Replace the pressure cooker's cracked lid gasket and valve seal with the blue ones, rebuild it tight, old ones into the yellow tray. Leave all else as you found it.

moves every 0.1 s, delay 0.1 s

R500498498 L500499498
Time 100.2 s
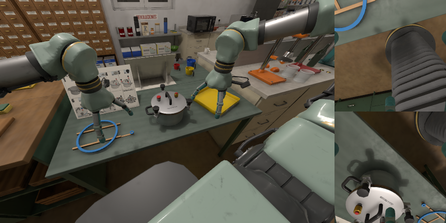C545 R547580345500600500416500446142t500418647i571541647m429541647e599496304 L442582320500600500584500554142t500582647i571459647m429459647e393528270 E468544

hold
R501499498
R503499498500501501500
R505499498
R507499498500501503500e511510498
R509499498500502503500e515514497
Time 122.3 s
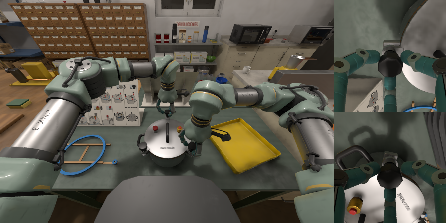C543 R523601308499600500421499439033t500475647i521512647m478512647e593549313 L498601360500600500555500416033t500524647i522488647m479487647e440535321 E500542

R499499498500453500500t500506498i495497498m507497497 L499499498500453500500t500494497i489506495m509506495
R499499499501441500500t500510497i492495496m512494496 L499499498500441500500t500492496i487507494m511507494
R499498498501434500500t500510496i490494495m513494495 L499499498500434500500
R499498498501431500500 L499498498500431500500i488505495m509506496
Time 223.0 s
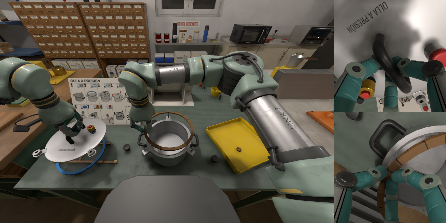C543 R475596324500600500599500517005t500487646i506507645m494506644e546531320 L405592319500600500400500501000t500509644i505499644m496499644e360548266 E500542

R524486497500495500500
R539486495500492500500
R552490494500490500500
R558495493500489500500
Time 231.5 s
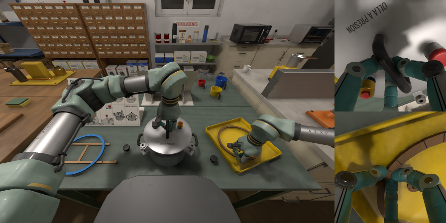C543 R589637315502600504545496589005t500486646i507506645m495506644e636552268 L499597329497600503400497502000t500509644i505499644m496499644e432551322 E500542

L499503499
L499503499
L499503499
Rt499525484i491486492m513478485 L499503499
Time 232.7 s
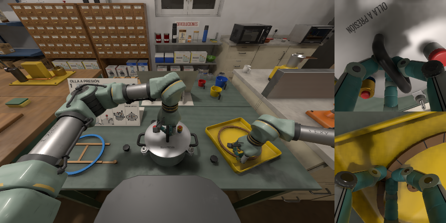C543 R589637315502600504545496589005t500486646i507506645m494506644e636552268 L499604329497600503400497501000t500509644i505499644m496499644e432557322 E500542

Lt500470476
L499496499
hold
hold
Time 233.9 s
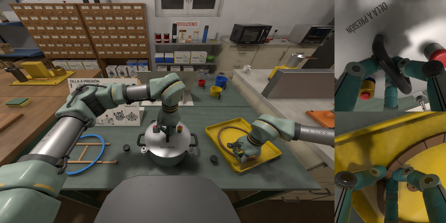C543 R589636315502600504545496589008t500484647i508508646m493507645e636552268 L499604329497600503400497501000t500511643i506498643m494498643e432556322 E500542

R499483499t500496499i505502499m495502499 L498481499t500516503i519488503
R499473499t500487499i516507500m484507500 L496475499t500507501i509494502m491494502
R498466499500501500500t500489500i514506501m485506502 L491471499t500502500i502498500m498498500
R490465500500504500500t500493500 L477475498
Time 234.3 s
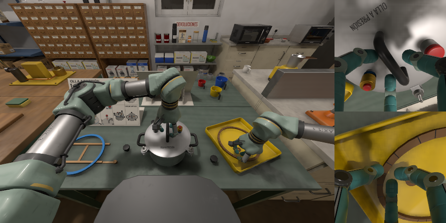C543 R589632315502600504545496589019t500479646i513510645m488509644e636550267 L499599329498600503400497502040t500528647i525486646m476486647e432553322 E500542

R479468502500507500500 L460483497
R463471504499512500500i502500501 L444494496
R450471507499516501500 L434502495
R442472509499519501500 L430507495499500499500
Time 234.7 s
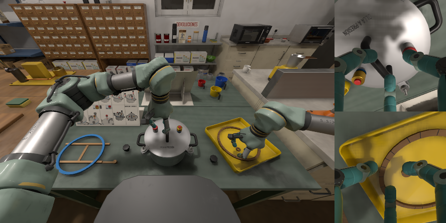C543 R583621316502600504551496586039t500472646i523514646m477514646e634546270 L488593329497600503400497502040t500528646i525485646m476486646e421548321 E500542

R439473509500521501500 L429510495
R439474508500523501500 L430511495
R438475508500524501500e460486549 L431512495
R438475508499524502500e455486547 L431513495
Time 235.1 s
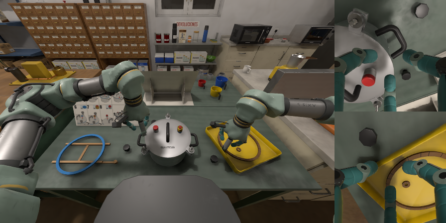C543 R564612319502600503569497572039t500472646i524514647m477514646e625542286 L466596327499600503400499502040t500528646i525485646m476486646e399551311 E500542

R438476509499524502500 L431514495499499500500
R438476509499525501500 L430515495
R438477509500525501500 L431516495
R437477508500524501500 L432516495
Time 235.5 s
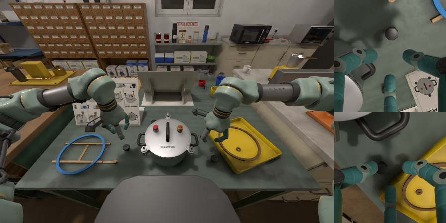C543 R544604322501600502587498550039t500472646i524514647m477514646e610537301 L443601326499600502400499501040t500528646i525485646m476486646e380553297 E500542

R438478508500523501500 L432516496500500500500
R438478508499523501500 L433516496
R439478509499522501500 L432517495
R441479508500520501500 L433517495499500500500
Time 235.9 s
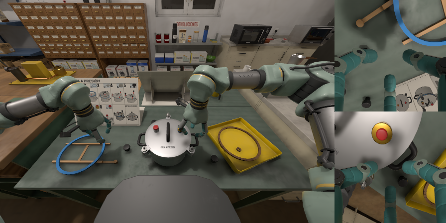C543 R520596326501600501598499521039t500472646i524514647m477514646e586533315 L417608325499600501400499501040t500528646i525485646m476486646e364556275 E500542

R447481508500517501500 L433517495
R459486505500513501500 L434517496
R472490504500509501500 L434517496500499500500
R486494501 L434518496
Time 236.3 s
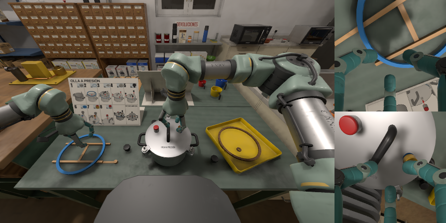C543 R503591329501600500600499502039t500472646i524514647m477514646e572531319 L395614323500600500400500501040t500528646i525485646m476486646e358556261 E500542

L434517495
R500498499 L436517495
L441516495
L454513496
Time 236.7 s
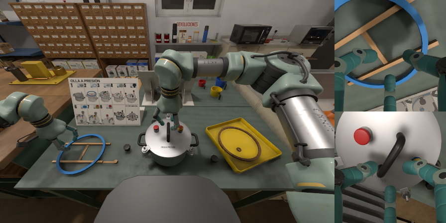C543 R500590329500600500600500499039t500472646i524514647m477514646e570530319 L372621322501600500400501500040t500528646i525485646m476486646e356557253 E500542

L467509497
L483503499
L493500499
hold
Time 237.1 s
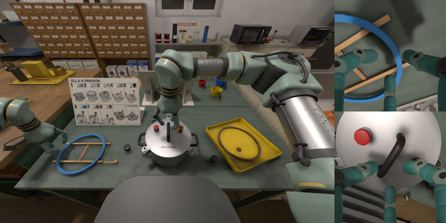C543 R501590329500600500600500499039t500472646i524514647m477514646e570530319 L361624322500600500400500500040t500528646i525485646m476486646e355557251 E500542

hold
hold
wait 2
R502499499 L503498499
hold
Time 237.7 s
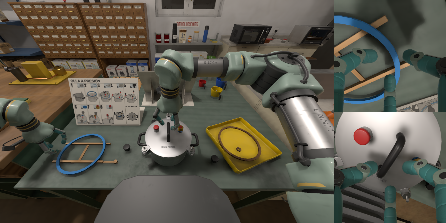C543 R501590329500600500600500499039t500472646i524514647m477514646e570530319 L361624322500600500400500500040t500528646i525485646m476486646e355557251 E500542

hold
L502498500
hold
hold
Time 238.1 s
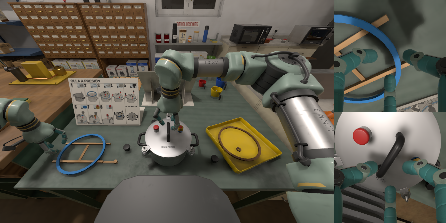C543 R501590329500600500600500499039t500472646i524514647m477514646e571530319 L361624322500600500400500500040t500528646i525485646m476486646e355557251 E500542

R502504498 L501503499
R502510497500501500500 L501508498
R502520497 L501518498
R502526498 L501524498
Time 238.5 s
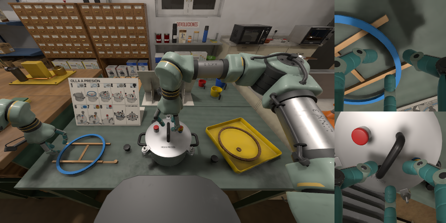C543 R501593329500600500600500498039t500472646i524514647m477514646e571532319 L361627322500600500400500500040t500528646i525485646m476486646e355558252 E500542

R501525499 L501525499
R501520498 L501520499500500500500
R501514499 L501514499
R501510498 L501509499
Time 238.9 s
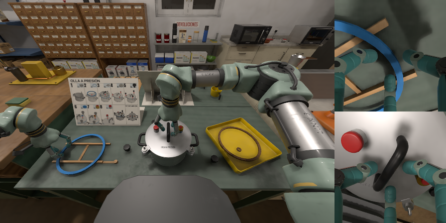C543 R501601329500600500600500498039t500472646i524514647m477514646e571537320 L361634322500600500400500500040t500528646i525485646m476486646e356560252 E500542

R502506498
R501502499 L501501499
hold
hold
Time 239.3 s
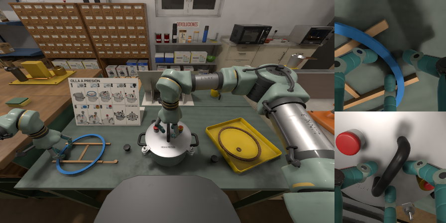C543 R501602329500600500600500498039t500472646i524514647m477514646e571539320 L361636322500600500400500500040t500528646i525485646m476486646e356560253 E500542

hold
Rt500503501i496498500m503498501
Rt500504501i495497500
Rt500504500m504497500
Rt500506500i495497500m505497500
Rt500506500i495497500m505497500
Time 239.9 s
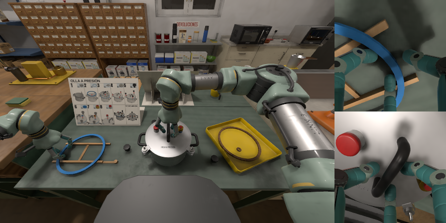C543 R501602329500600500600500498031t500476647i520511647m480512647e571539320 L361636322500600500400500500040t500528646i525485646m476486646e356560253 E500542

Rt500505500i495497500m505497500
Rt500505500i495497500m505497500
Rt500506500i495497500m505497500
Ri495497500m505497500
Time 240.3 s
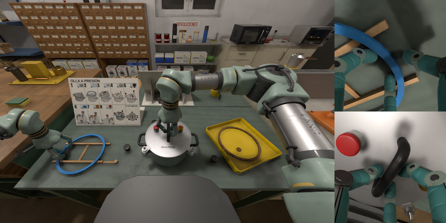C543 R501602329500600500600500498020t500482647i515509647m485509647e571539320 L361636322500600500400500500040t500528646i525485646m476486646e356560253 E500542

Rt500506500i495497500m505497500
Rt500500499i495497499m506497499
Ri495497499m506497499
Ri495497499m506497499
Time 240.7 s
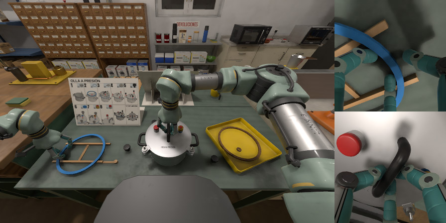C543 R501602329500600500600500498008t500485647i509505647m491505647e571539320 L361636321500600500400500500040t500528646i525485646m476486646e356560253 E500542

Ri495497500m505497500
Rt500508496i491495494m509494494
Rt500523487i475486478m525485478
Rt500534476i463479458m537479458
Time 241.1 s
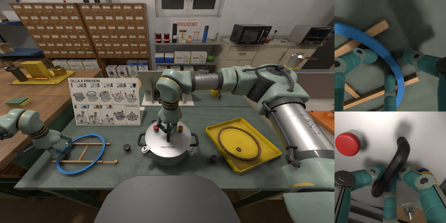C543 R501603329500600500600500498004t500484646i507503647m494503648e571539320 L361636321500600500400500500040t500528646i525485646m476486646e356560253 E500542

Rt500535474i462479455m538479454
Rm538480456
R500495498i463481458m537481457
R499494498
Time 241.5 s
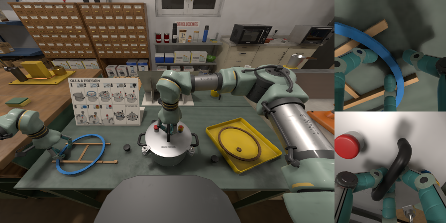C543 R501603329500600500600500498000t500490644i505500644m496501644e571539320 L361636321500600500400500500040t500528646i525485646m476486646e356560252 E500542

R499492498
R500488499
R501485499
R501483499t500530477
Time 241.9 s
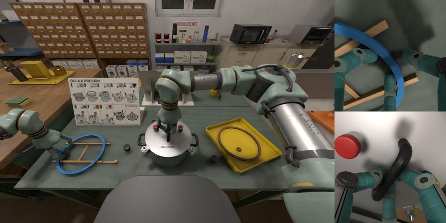C543 R501602329500600500600500498000t500491644i505500644m496501644e570538320 L361636321500600500400500500040t500528646i525485646m476486646e356560252 E500542

R501480498
R501480498
R501479498
R501479499
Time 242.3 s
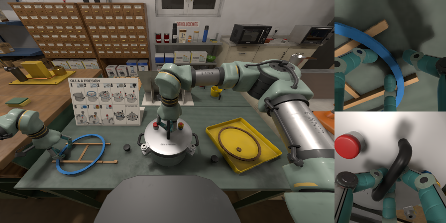C543 R501598328500600500600500498000t500490644i505500644m496501644e570535320 L361636321500600500400500500040t500528646i525485646m476486646e356560252 E500542

R501479499
R501481499
R501486499
hold
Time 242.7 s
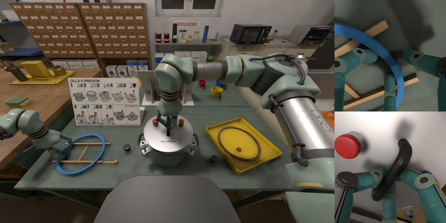C543 R501592329500600500600500498000t500490644i505500644m496501644e570531319 L361636321500600500400500500040t500528646i525485646m476486646e356560252 E500542

hold
hold
R508495497 Lt500496500i497502500m503502500
R517494496 Lm504503500
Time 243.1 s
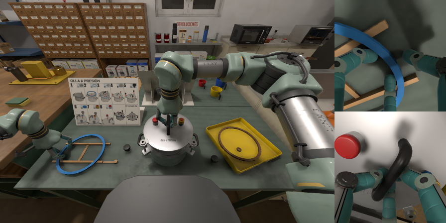C543 R501591329500600500600500498000t500490644i505500644m496501644e570530319 L361636321500600500400500500040t500528646i525485646m476486646e356560252 E500542

R533493494 Lt500496500i497502500
R546492493e542503489 Lt500496500i496502500m504503500
R556492491e551503484 Lt500496500i496502500m504502500
R560492490e555502479 Lt500496500i496502500m504502500
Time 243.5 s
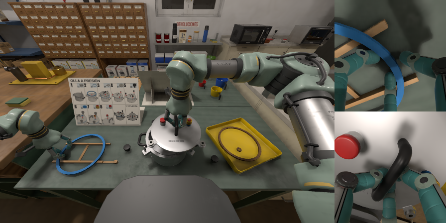C543 R511590327500600500600500498000t500491644i505500644m496501644e579530316 L362636321500600500400500500030t500523646i521488646m480489647e356560252 E500542

R561493490e554499475 Lt500496500i496502500m504502500
R561493490e553498471 Lt500496500i496502500m504503500
R561492490500499500500e551499468 Lt500496500i496503500m504503500
R561493490e551499464 Lt500496500i496503500m504503500
